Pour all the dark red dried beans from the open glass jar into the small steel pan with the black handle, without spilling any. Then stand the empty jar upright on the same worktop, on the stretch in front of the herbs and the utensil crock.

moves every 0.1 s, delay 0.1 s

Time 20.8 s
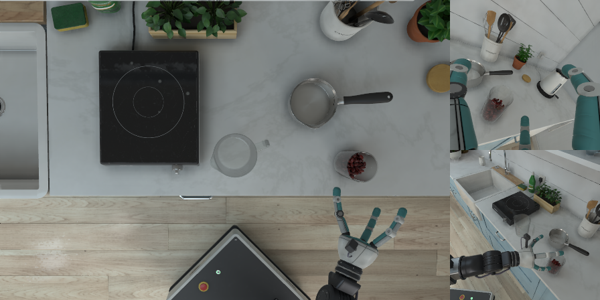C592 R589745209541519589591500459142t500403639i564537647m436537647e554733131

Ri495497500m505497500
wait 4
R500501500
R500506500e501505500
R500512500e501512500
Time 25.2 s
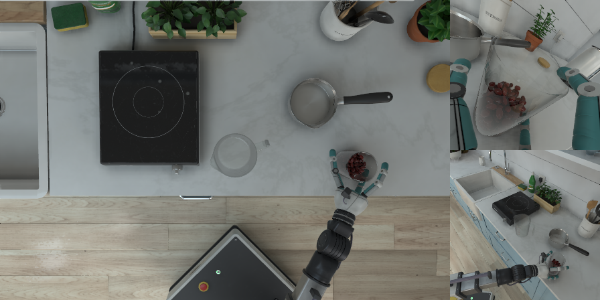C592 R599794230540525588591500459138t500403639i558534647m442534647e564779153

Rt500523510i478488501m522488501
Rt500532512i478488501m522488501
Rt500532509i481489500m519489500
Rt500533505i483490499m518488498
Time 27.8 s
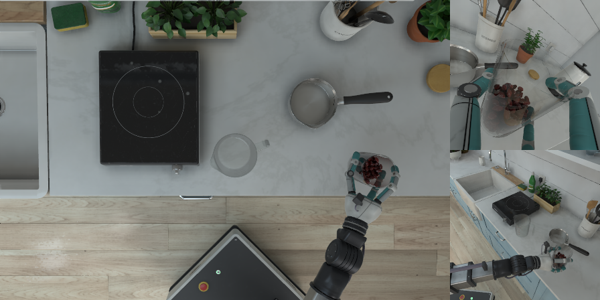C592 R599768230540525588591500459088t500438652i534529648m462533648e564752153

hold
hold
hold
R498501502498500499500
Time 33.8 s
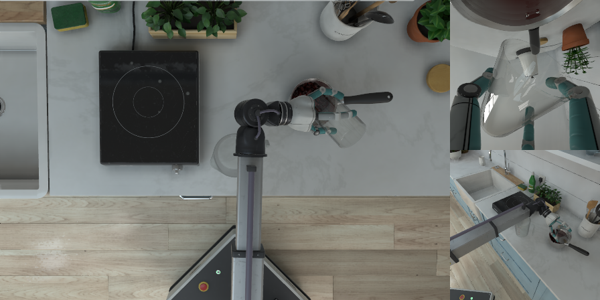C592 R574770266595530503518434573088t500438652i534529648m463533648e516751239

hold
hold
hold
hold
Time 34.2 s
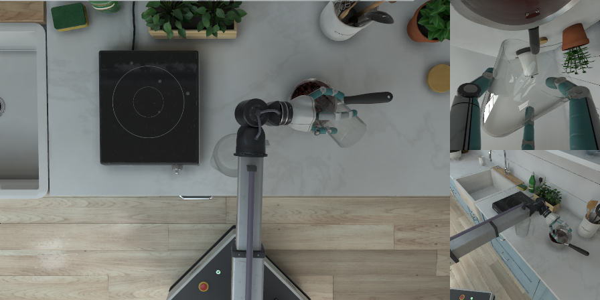C592 R574770266595530503518434573088t500438652i534529648m463533648e516751239

hold
hold
R500501498502500501500
R501503496505499502500
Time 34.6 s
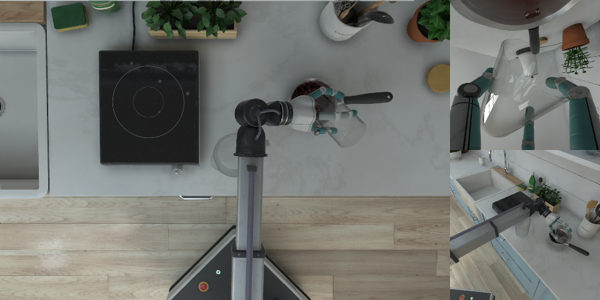C592 R574770266595530503518434573088t500438652i534529648m463533648e516751239

R504505493509498503500
R506507491514497505500
R508508488520497506500
R509507485524497507500
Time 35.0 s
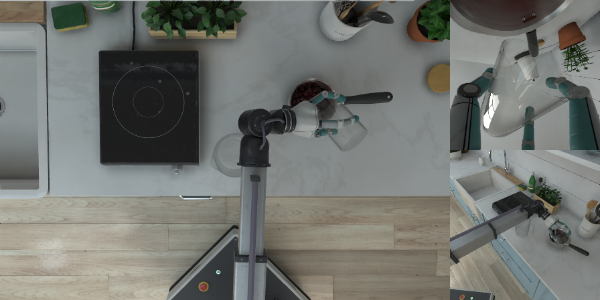C592 R576772263593534511520424562088t500438652i534529648m463533648e518751233

R511508483526497509500
R513509482526498511500
R513510482526499513500
R513510483526500515500
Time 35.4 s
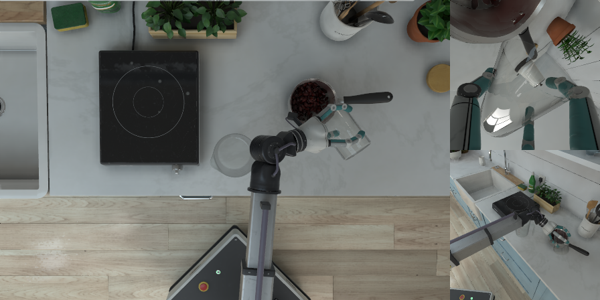C592 R581776257588540527531410531088t500438652i534529648m463533648e524751217

R514510484525500516500
R514510485524499517500
R514509485524499518500
R514506486523499518500
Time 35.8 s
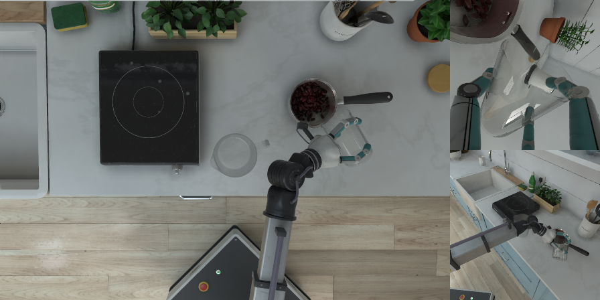C592 R586780251577547543552415499088t500438652i534529648m463533648e534751202

R513503487523499518500
R512500488523498519500
R512496489523498519500
R513492490523498518500
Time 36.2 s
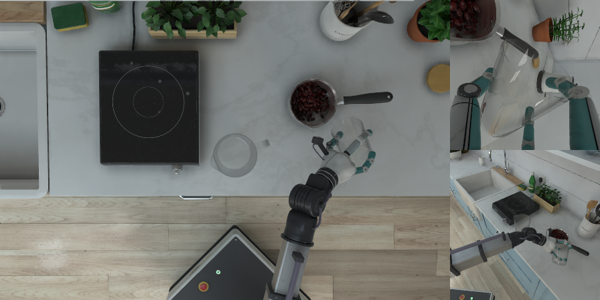C592 R591781247563548561573437475088t500438652i534529648m463533648e545751186

R512489492523498518500
R512486493524498518500
R511483494523497517500
R510481495522497516500
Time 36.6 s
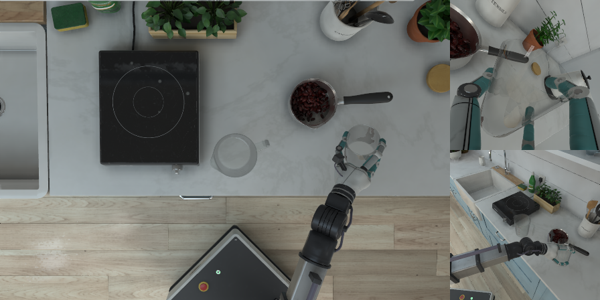C592 R596776244549540577587470461088t500438652i534529648m463533648e556751174

R508482496519498513500
R507484497515498510500
R505488498510498507500
R504491498506499505500
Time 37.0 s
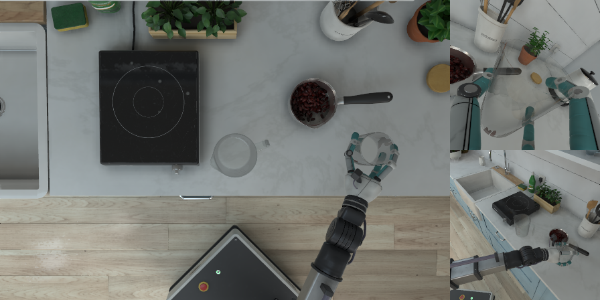C592 R599768243540528587591495460088t500438652i534529648m463533648e564751166

R501495499503500502500
hold
hold
hold
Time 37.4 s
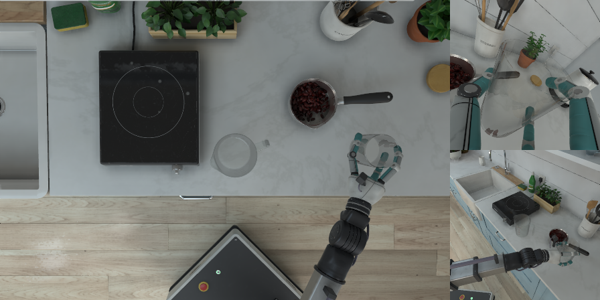C592 R600767242539526588592500460088t500438652i534529648m463533648e566751165

R500502500e500504500
R500508500e500509500
R500515500e500517500
R499522500e500520500
R499528500e501523501
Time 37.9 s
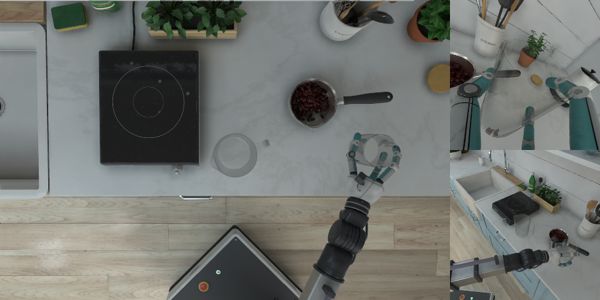C592 R600770243539525588592500460088t500438652i534529648m463533648e566754165

R500530500e501524501
R500528500501500500500e501523501
R500526500e501523500
R500525499e500523500
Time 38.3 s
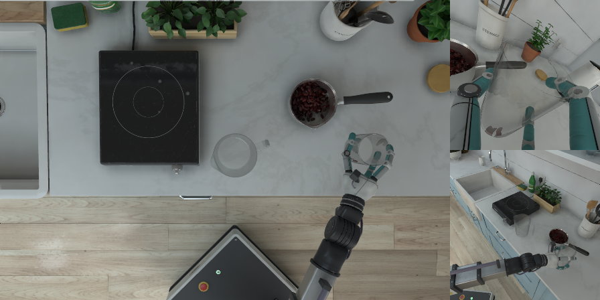C592 R600781243539527588592500460088t500438652i534529648m463533648e566764165

R500525499e500523500
R500525500e500523500
R500523500e500523500
R500517500e500521499
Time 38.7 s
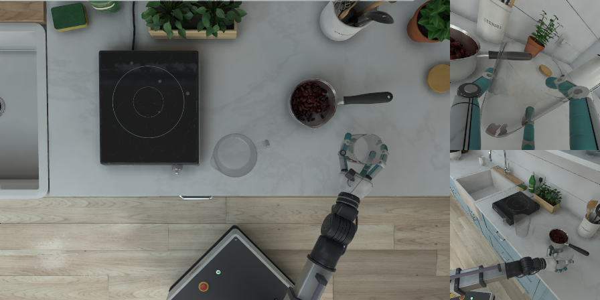C592 R600790243539527588592500460088t500438652i534529648m463533648e566774165

Re500511499
hold
hold
hold
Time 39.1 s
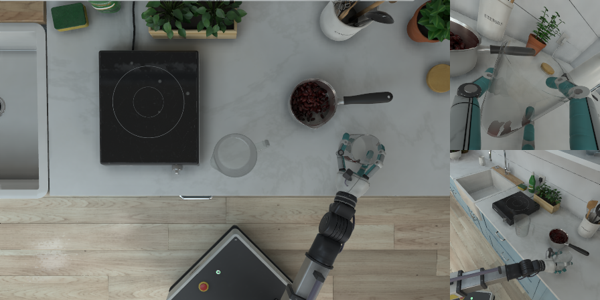C592 R600794243539525589592501460089t500439652i535529648m463534648e566779165

hold
Rt500492498i516509500m485508499
Rt500482496i522512498m479512497
Rt500472491i524508498m475506497
R499500500t500476491i526506495m482503497
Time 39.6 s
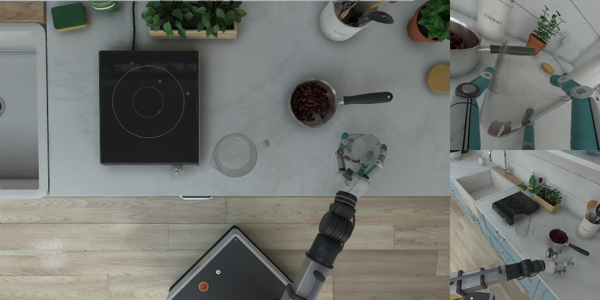C592 R600795243539526589592501460109t500432650i546536649m453539648e566779165

Rt500488495i523503493m498497500
Rt500496499i512499496m506497501
Ri493496502m507496502
Rt500501501i485494504m503495501
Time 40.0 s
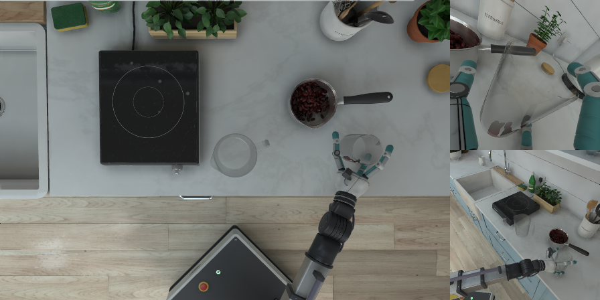C592 R599795243539526589592500460142t500409643i573540643m442540646e566779165

Rt500504502i486494504m500495500
Rt500505502i490495502m499496500
Ri488494501m499494499
Ri486493501m499494499
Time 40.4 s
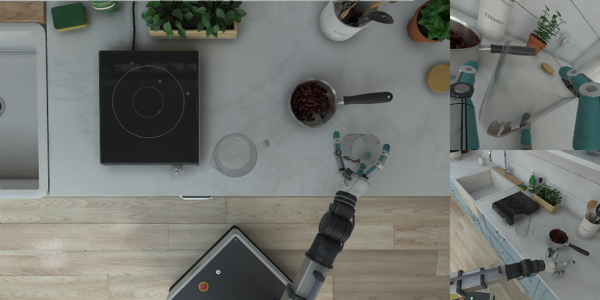C592 R600795243539525589592500460132t500412644i559535646m444535647e566779165

Ri492496501m500496499
R498500496t500499500i503502500m500501500
R496500492i510505499m500504501
R494499485501500500500m499504501
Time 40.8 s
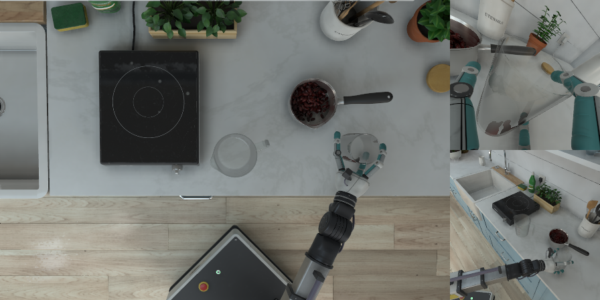C592 R599795242539526589592500460122t500414645i549530647m444531646e565779165

R492498481t500502500i510505499m494505500
R488495473503500499500t500503501i513507500m488506500
R485492467504500498500t500503501i513507500m487506500
R483490461505500497500t500503501i508504500
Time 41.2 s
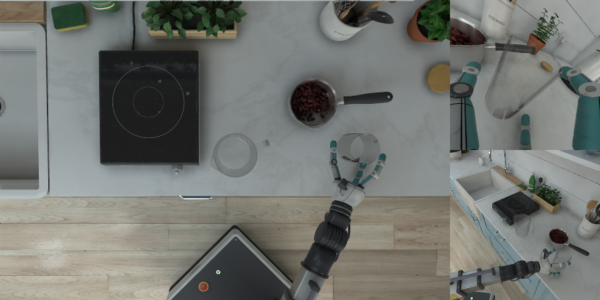C592 R596794234539524589592500460138t500415645i563537647m438537647e562779157

R482489461505500497500
R484489465505500498500
R487489472505500498500
R491491481
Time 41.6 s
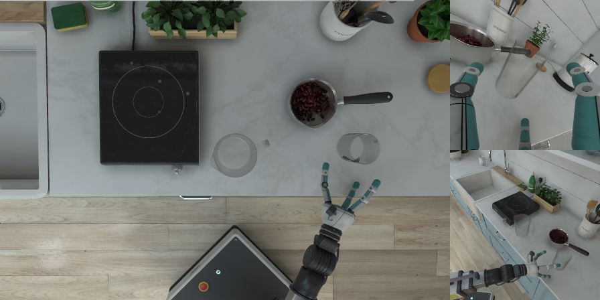C592 R589789219540516590592500460142t500418646i571541647m429541647e555780140

R494494488502500499500
hold
R500500498
hold
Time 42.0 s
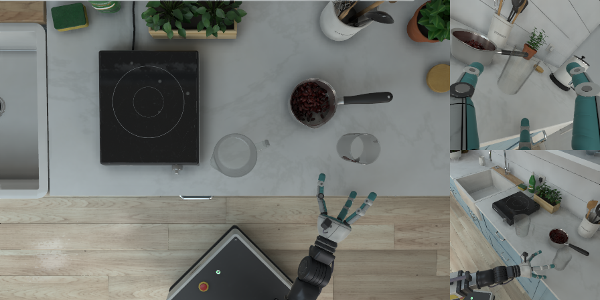C592 R586787213540513591592500460142t500418646i571541647m429541647e552779134

hold
hold
hold
hold
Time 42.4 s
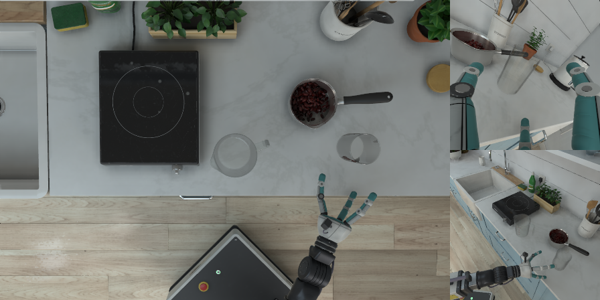C592 R587787213540513591592500460142t500418646i571541647m429541647e552779134

hold
hold
hold
hold
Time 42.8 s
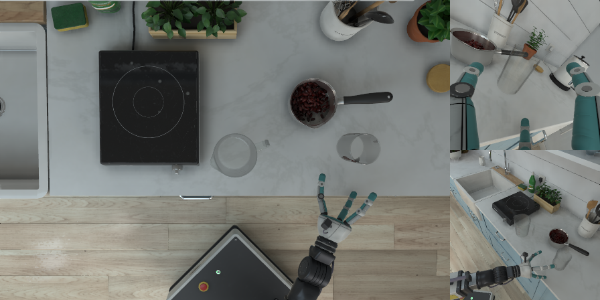C592 R587787213540513591592500460142t500418646i571541647m429541647e552779134

done
